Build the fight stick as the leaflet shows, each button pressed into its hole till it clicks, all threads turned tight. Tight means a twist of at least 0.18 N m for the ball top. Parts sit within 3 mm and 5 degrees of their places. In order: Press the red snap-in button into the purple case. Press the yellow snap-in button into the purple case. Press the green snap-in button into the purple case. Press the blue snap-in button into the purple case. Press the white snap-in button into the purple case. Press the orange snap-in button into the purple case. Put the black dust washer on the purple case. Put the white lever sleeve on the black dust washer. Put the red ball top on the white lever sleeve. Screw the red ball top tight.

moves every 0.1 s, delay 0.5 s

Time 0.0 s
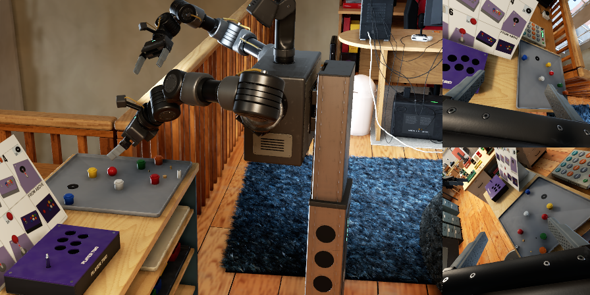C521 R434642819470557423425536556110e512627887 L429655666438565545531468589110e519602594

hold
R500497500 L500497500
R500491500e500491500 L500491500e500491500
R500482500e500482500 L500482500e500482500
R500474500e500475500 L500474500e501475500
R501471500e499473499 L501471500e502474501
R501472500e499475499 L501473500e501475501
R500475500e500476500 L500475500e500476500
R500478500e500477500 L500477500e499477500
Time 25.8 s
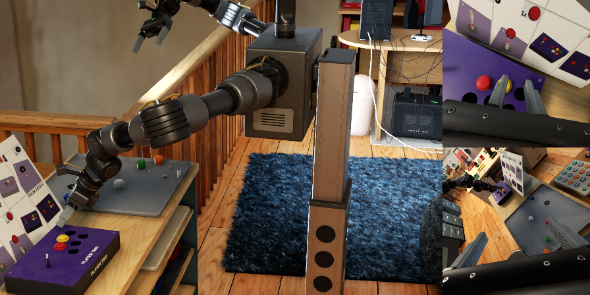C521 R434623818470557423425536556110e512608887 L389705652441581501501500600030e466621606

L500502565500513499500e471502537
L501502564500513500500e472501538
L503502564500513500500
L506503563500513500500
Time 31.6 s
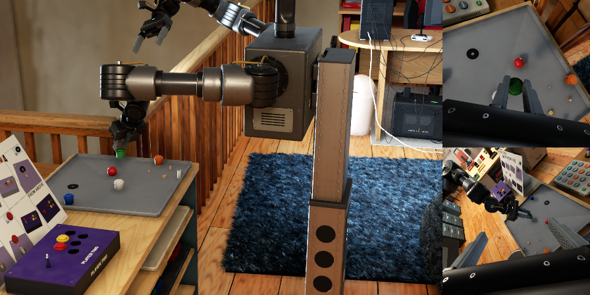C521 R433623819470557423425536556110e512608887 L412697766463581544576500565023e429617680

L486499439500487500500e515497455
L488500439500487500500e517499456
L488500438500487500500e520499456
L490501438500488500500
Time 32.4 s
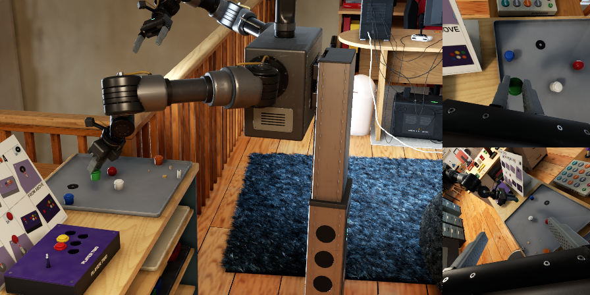C521 R433623819470557423425536556110e512607887 L399697719450581529550500587023e437615644

L495500437500487500500e530500466
L495501437500487500500e530502468
L495503439500487500500e527504472
L496509444500488500500
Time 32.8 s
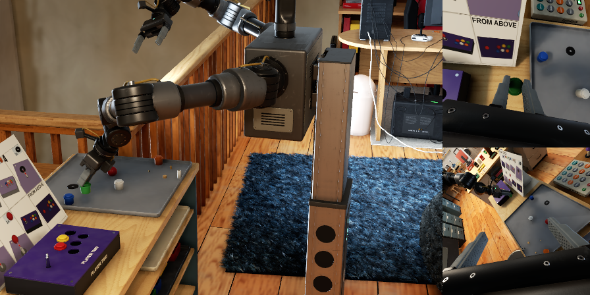C521 R433623819470557423425536556110e512607887 L395698695446582520534499594023e447616627

L497515453500490500500
L498518470
L499516487
L500510498
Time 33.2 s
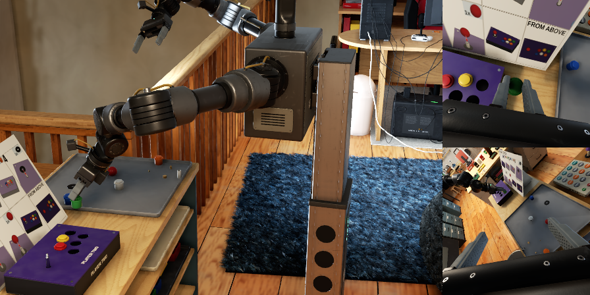C521 R434623819470557423425536556110e512608887 L393698671443582511518500598023e458617613

hold
hold
L501500500
hold
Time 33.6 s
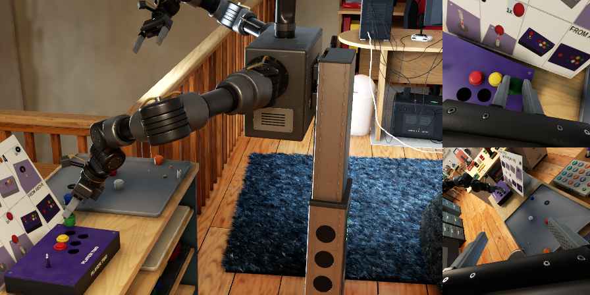C521 R434623818470557423425536556110e512607887 L392703655443582504507499600023e466619606

L500503500
L500506500
L500509500
L500510500
L500511500
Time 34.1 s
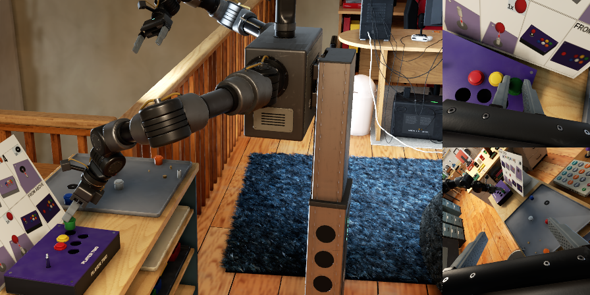C521 R434623819470557423425536556110e512607887 L392705655442582504507500600023e466620606

L500512500
L500514500
L500514500
L500514500
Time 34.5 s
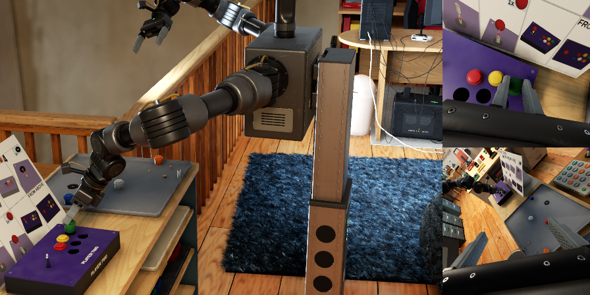C521 R433623819470557423425536556110e512607887 L392708655443582504507500600023e466621606

L500512500
L500512500
hold
L500510500
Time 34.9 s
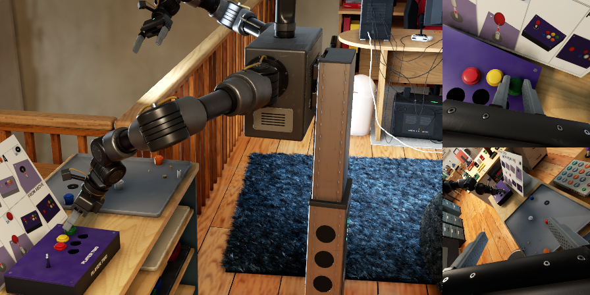C521 R434623819470557423425536556110e512607887 L392713655443582504507500600023e465623607

L501507500
L501503500
L501499500
L500497500
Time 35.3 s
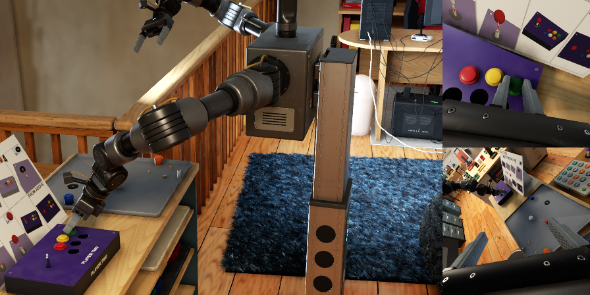C521 R435623819469556423425535556110e512607887 L392714655441580504507500600023e464625608

hold
hold
L500497500500500501510
L500497500500500501507
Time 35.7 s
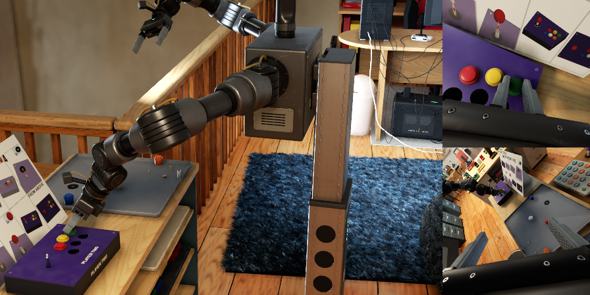C521 R434623819470557423425536556110e512608887 L392714655442581504507500600023e464625608

hold
hold
L501500500
L501494500e500494500
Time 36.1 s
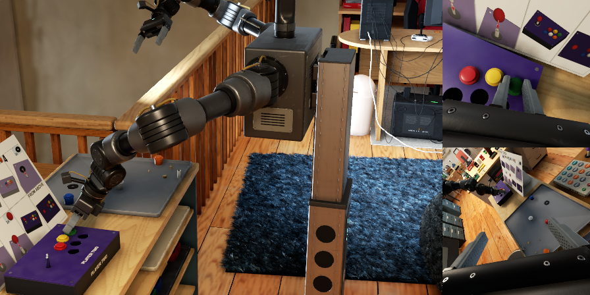C521 R433623819470557423425536556110e512607887 L392714655443582504507500600023e464624608

L500486503
L499477515
L499474529500501499512
L497478546499503500500
L496487557499506500500
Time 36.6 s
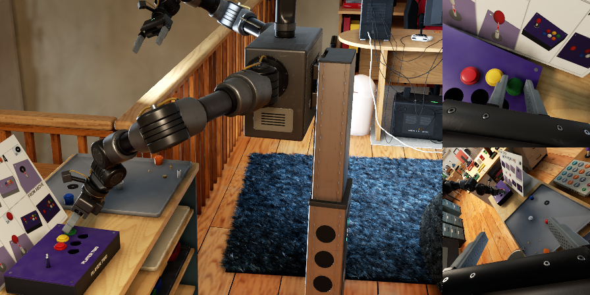C521 R434623819470557423425536556110e512607887 L392713655442581504507500600030e465624607

L496496563500507500500e462494538
L496502563500506499500
L495504562500506500500
L493504563500506500500
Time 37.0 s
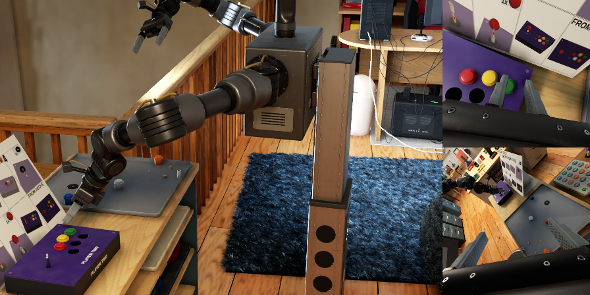C521 R434623818470557423425536556110e512607887 L392706660442581505507499600036e462620609

L491505562500507500500
L487505561500506500500e472502552
L479505559500506500500
L474505555500505500500
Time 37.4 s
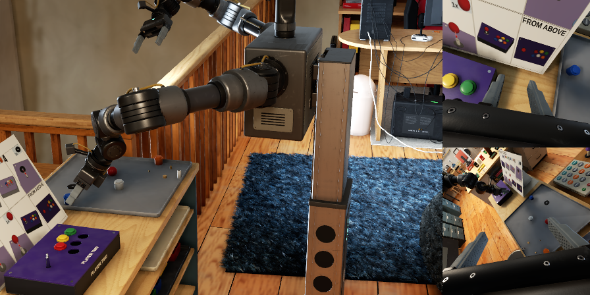C521 R433623819470557423425536556110e512608887 L390703682443582509515500599042e449618623

L471509549500505500500
L472513540500504500500
L481515525
L491515511
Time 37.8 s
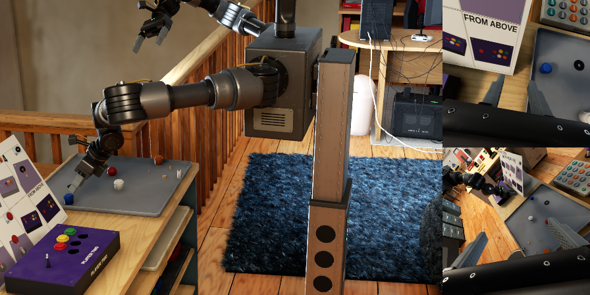C521 R434623819470557423425536556110e512608887 L387705706444582513523500597042e438620642

L498510502
hold
hold
L500500499
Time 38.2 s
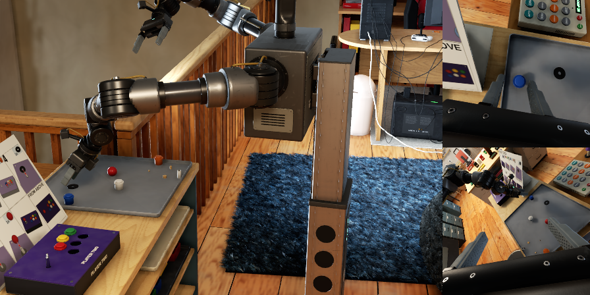C521 R433623819470557423425536556110e512608887 L376709726445582517529500596042e432623661

hold
L500503499500500500488
L501507499
L501514499
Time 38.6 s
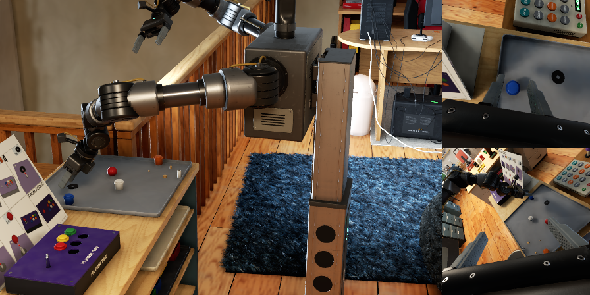C521 R434623819470557423425536556110e512608887 L374713729445582517530500595042e431626665

L501519500
L501520500
L501515500
L501509500
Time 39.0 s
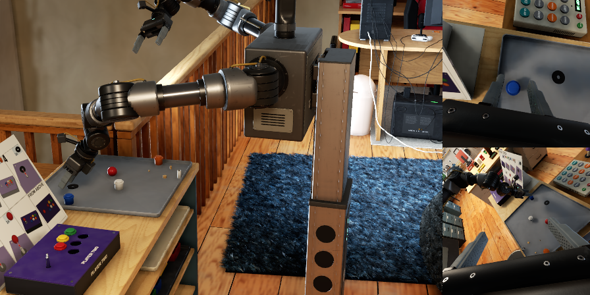C521 R433623819470557423425536556110e512608887 L374713729445582517530500595042e431626665

hold
hold
hold
L500499500500501500470
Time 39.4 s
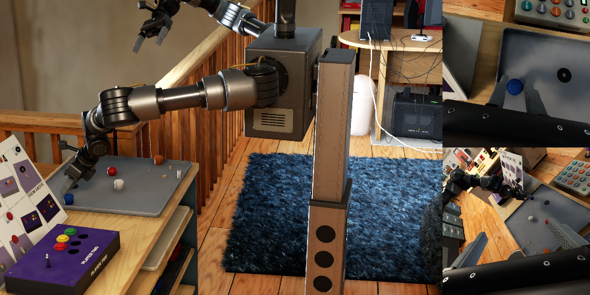C521 R434623819470557423425536556110e512608887 L374719729445582517530500595030e431630666

hold
L500500500
hold
hold
